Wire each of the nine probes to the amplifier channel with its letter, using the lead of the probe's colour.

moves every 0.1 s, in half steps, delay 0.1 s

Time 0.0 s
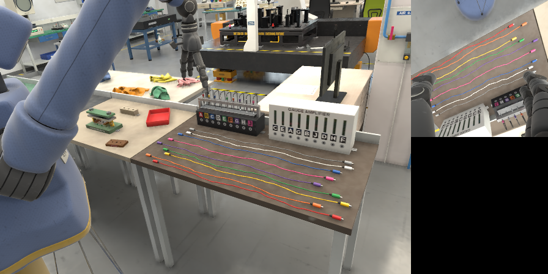C528 R482588542500600500459500591153t500408677i515590678m485590678e467488431

R496498501
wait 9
B501499504
B505497515
B510494530
B515490544
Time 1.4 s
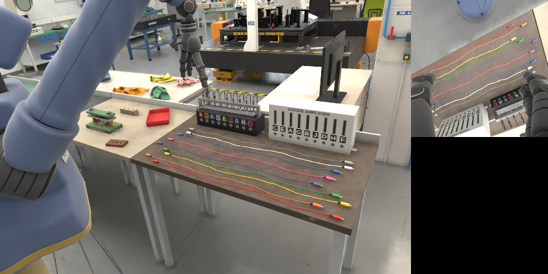C528 R481588545500600500456500590153t500408677i515590678m485590678e470488437

B520488556
B523487564
B525485571
B526485574
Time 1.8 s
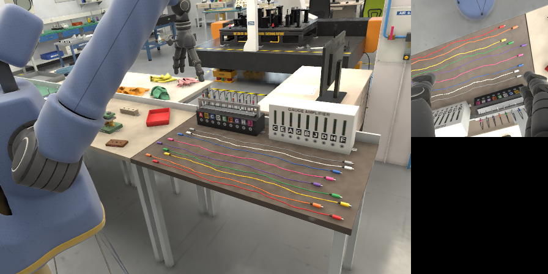C528 R473588568499600500442500581153t500408677i515590678m485590678e481488461

B526485574
B524486569
B522487563
B519489553
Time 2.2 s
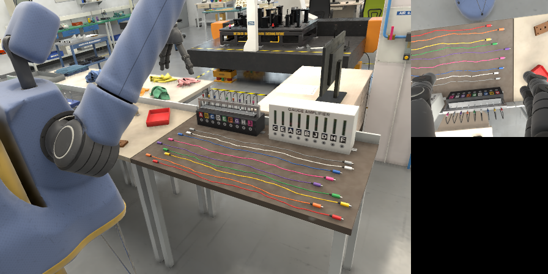C528 R456588594500600500426500567153t500408677i515590678m485590678e486488489

B514491541
B509494526
B504498511
hold
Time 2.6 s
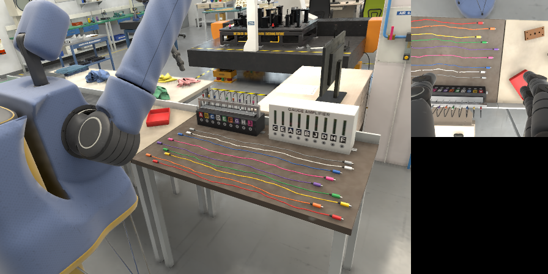C528 R447588605500600500419500559153t500408677i515590678m485590678e487488501

hold
hold
hold
hold
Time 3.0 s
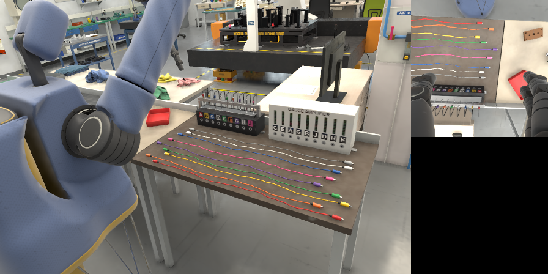C528 R446588605500600500419500559153t500408677i515590678m485590678e488488501

hold
Re505498505
Re507494509
Re512492510
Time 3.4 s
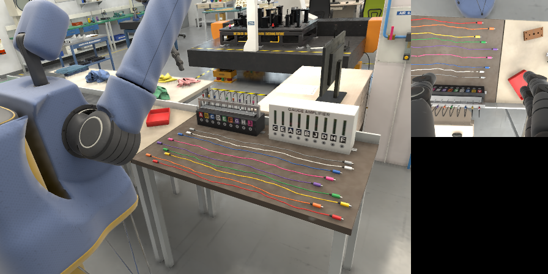C528 R446588605500600500419500559153t500408677i515590678m485590678e488488501

R496502499e514490512
Re514486512
Re514484514
Re517484516
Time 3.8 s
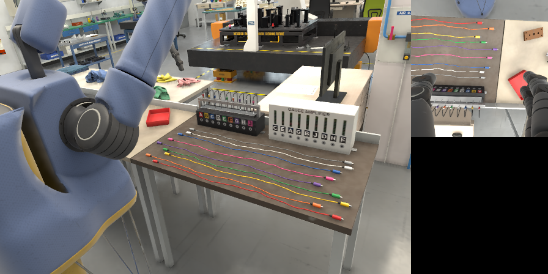C528 R446588605500600500419500559153t500408677i515590678m485590678e491483504

Re519482517
Re517482518
Re515482516
Re515482516
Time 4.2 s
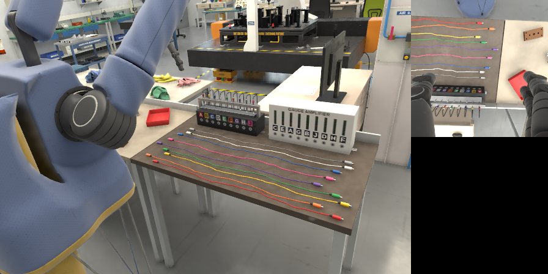C528 R446588605500600500419500559153t500408677i515590678m485590678e494479506

Re515482516
Re515482516
Re514484514
R498496500e512488512
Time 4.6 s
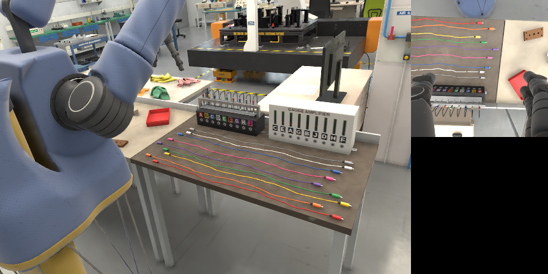C528 R446588605500600500419500559153t500408677i515590678m485590678e496474509

Re510490511
R496496499e507492509
Re505494509
hold
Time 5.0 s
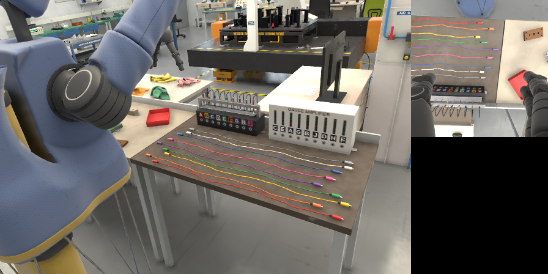C528 R446588605500600500419500559153t500408677i515590678m485590678e498472511

hold
hold
hold
R501516508502500498500t500504500i500496500m500496500
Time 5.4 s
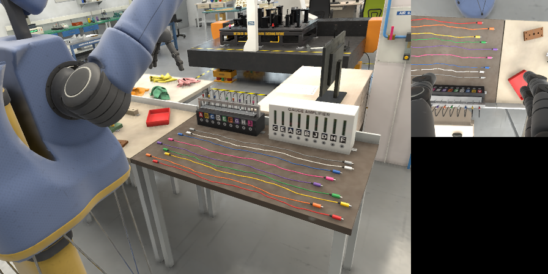C528 R446588605500600500419500559153t500408677i515590678m485590678e498471511

R509540519t500512500i500488500m500488500
R517566532503500495500
R521582541505500495500t500510499i500489499m500489499e503546544
R523592543505500493500t500508499i500490499m500490499e500550549
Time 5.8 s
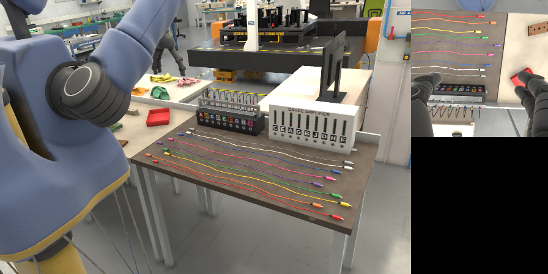C528 R450601611502600502419501559135t500420677i515578678m485578678e498479518

R525592543505500493500t500507500i500489500m500489500e502554548
R525594543507500493500t500506500i500488500m500488500e502560548
R525592543507500493500t500506500i500487500m500487500e501560546
R525592543507500493500t500507500i500488500m500488500e497562547
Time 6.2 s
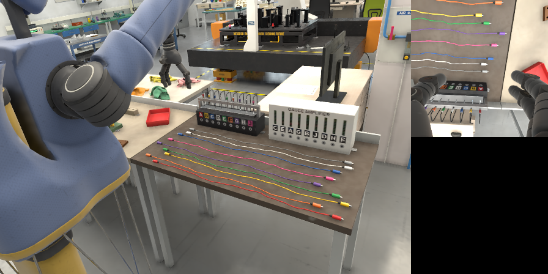C528 R456621620507600504419503559112t500429677i515563678m485563678e497490528

R523592543507500493500t500508500i500488500m500488500e495564545
R523594543507500493500t500508500i500488500m500488500e495568545
R525594543507500493500t500509500i500488497m500488497e493570546
R525594541507500493500t500509500i500488492m500488492e493570544
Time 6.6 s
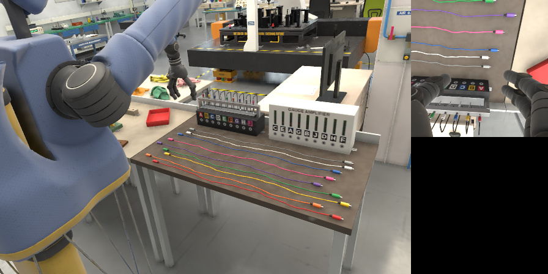C528 R462642630511599508419504559089t500438677i515549677m485549677e496503537

R522596539507498493500t500510500i500487486m500487486e492572540
R520596535507498493500t500510500i500488485m500488485e490576540
R517598532507500493500t500510497i500489490m500489490e490578538
R515600530t500512490i500490495m500490495e499596535
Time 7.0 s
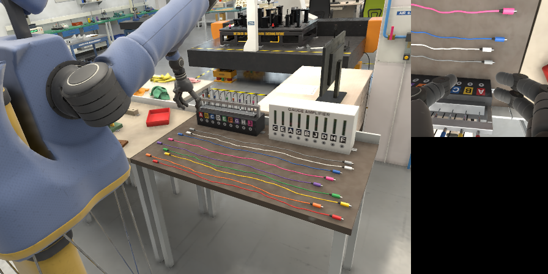C528 R467663638515598511419506559061t500450676i515533662m485533662e493518546

R514596526505500495500t500512485i500491498m500491498e510608527
R511582519505500495500t500512485i500494499m500494499
R506560511505500495500t500510491i500495500m500495500
R501528506t500508496i500496500m500496500
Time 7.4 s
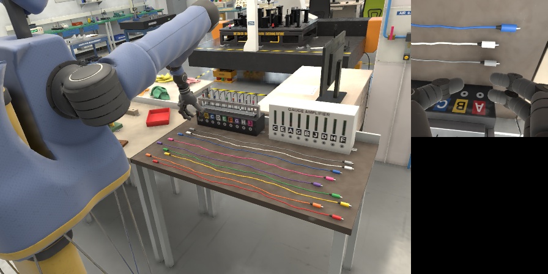C528 R470681642518597513419507559037t500466660i515524660m485524660e494534550

R496506501t500506499
Rt500506500i500498500m500498500
Rt500506500
Rt500504499i500499499m500499499
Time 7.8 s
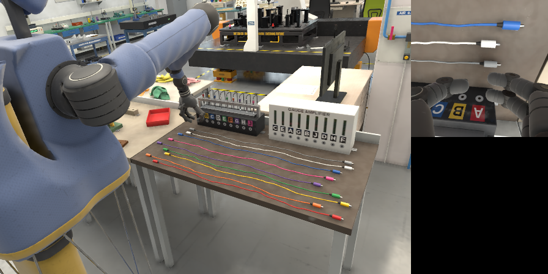C528 R470681642519597514419507559026t500473659i515522660m485522660e494535550

Rt500508496i500494497m500494497
R496498501t500501499i500499499m500499499
R494496501t500506498i500495499m500495499
Rt500499502i500503502m500503502
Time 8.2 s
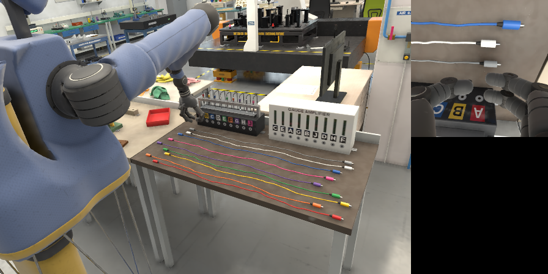C528 R469682643518597514419507559018t500478657i515519658m485519658e494535550

hold
hold
R497506496495500505500
R497514494487500510500
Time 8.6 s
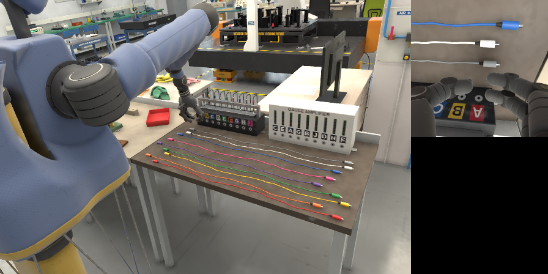C528 R469682642517598513419506559021t500478658i515521660m485521660e494536550

R497522492480500513500e494552513
R497526492474500516500e490566516
R496534490473500518500e479572521
R497534492476498518500
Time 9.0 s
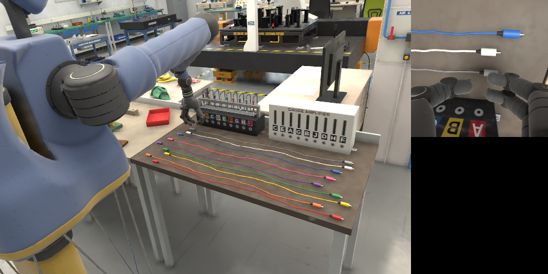C528 R469688640506600496418507558021t500477658i515521660m485521660e492547553

R495534495485498510500
R493530495494500503500e487552510
R488518488e506546499
R486506478500500500500e515522494
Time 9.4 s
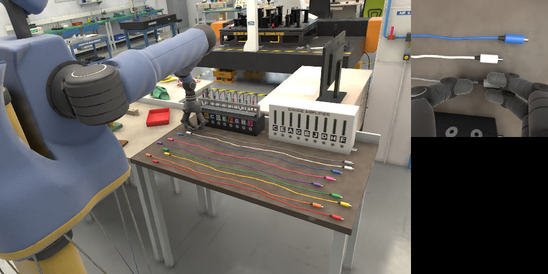C528 R468695639501599489418507557021t500477658i515521660m485521660e491556554

R482498475
R482498476
R488498486
hold
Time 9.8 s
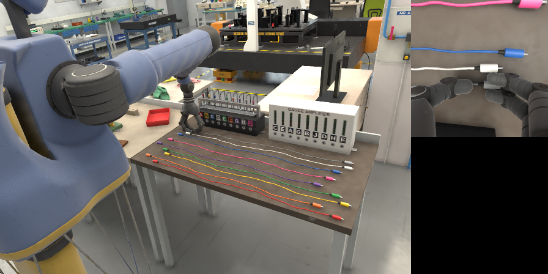C528 R465695634501599489418507556021t500477658i515521660m485521660e494555552

hold
hold
hold
hold
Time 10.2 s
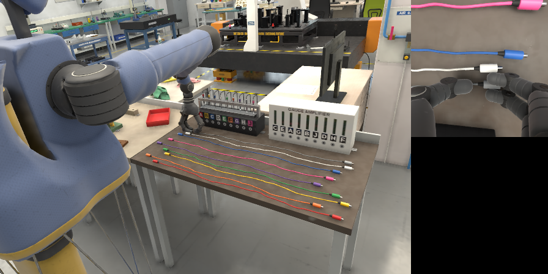C528 R465695634501599489418507556021t500477658i515521660m485521660e494555552

R498480498500496500500
R498460498500492500500
R496450499502480498500
R494456499504470497500
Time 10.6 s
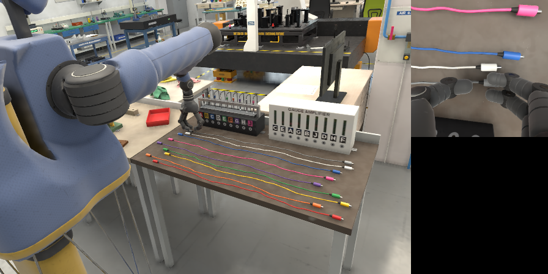C528 R465690634501599490415506553021t500477658i515521660m485521660e495552552

R492470501504464499500
R492484503504464499500
R492494501506462499500e494480501
R492494501506462499500
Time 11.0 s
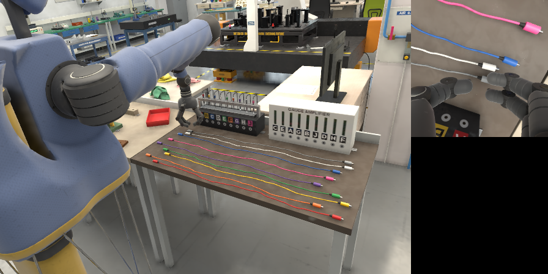C528 R464685635504600493405506529021t500477658i515521660m485521660e495545551

R492492501504462501500
R490494502504462501500
R492496501506464501500
R492494503506464501500e509500495
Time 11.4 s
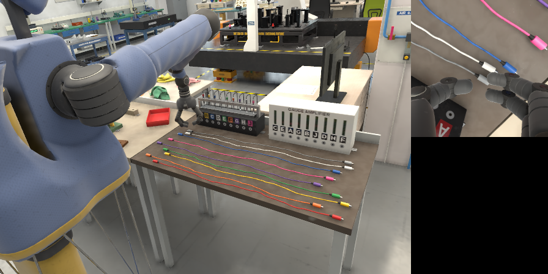C528 R462684635505600499400505498021t500477658i515521660m485521660e495539550

R492494503504464501500e513512494
R492496503504462501500e511508494
R492496501505462503500
R490494504505464503500
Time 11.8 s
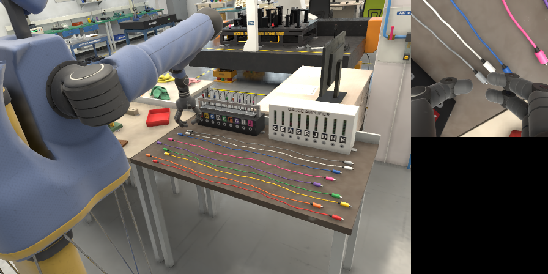C528 R461684636503600504404503471021t500477658i515521660m485521660e497539549

R490494502505464503500
R490494504505462503500
R492494503505462503500e509504495
R490494504503462504500e513516494
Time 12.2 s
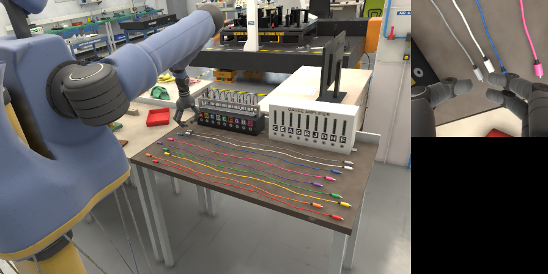C528 R460683637499600507416503446021t500477658i515521660m485521660e499537547

R492494503503464504500e510514496
R493494505503464504500
R491496505503464504500
R489494506503464506500
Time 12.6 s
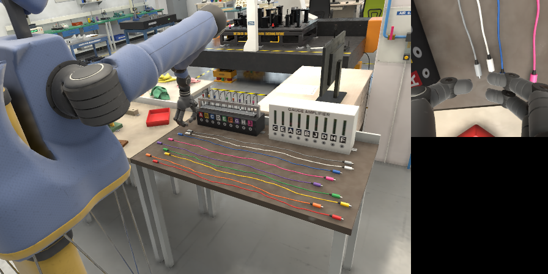C528 R458682638494600507433501425021t500477658i515521660m485521660e500537547

R492494503503470504500e506514499
R496496503502478502500e514528496
R496498501500488502500
hold
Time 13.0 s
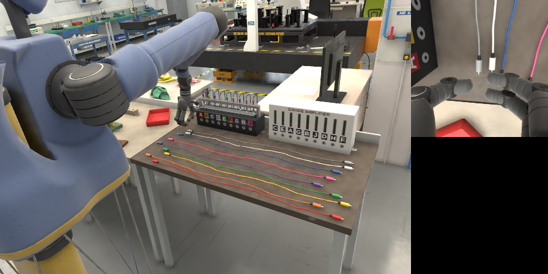C528 R457682639490599507447501415021t500477658i515521660m485521660e502539546

hold
hold
hold
R507512495492498503500t500504500i500496500m500496500
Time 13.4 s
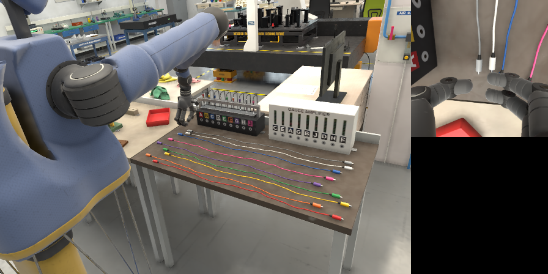C528 R457682639490599507447501415021t500477658i515521660m485521660e502539546

R517528493483494507500t500506498i500496498m500496498
R525544492477492508500t500504500i500497500m500497500
R525550492475492510500t500505498i500496498m500496498e465576532
R515548492483494507500t500511495i500491496m500491496e475572524
